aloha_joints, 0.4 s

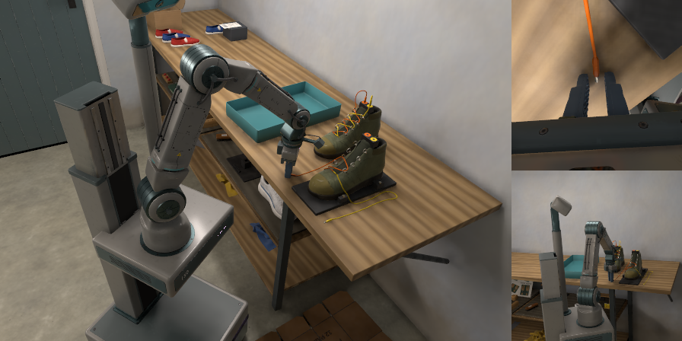R joints -58 17 0 114 1 49 43, 290 373 12, -1 1 -100, 25 -97 -1, 18. Torso joints 375. Base. Camera 645 -579 820, -35 70 -62, 88 48 4
[-1.006, 0.303, 0.007, 1.984, 0.011, 0.854, 0.756, 0.16, 0.375, 0.000, 0.000, 0.000]

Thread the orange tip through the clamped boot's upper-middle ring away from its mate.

[-0.977, 0.336, 0.001, 1.930, 0.014, 0.875, 0.722, 0.16, 0.375, 0.000, 0.000, 0.000]
